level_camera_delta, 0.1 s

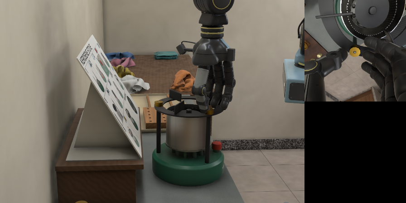R 156 327 1094, 0 100 1, 59 -1 81, 30, tips 0 -28 176, 30 26 178, 0 26 178, -30 26 178. Base. Camera 1369, 0 29 96, 100 0 0

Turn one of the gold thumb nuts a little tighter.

R499500501500500500501t500500500i500500500m500500500r500500500 B500500500
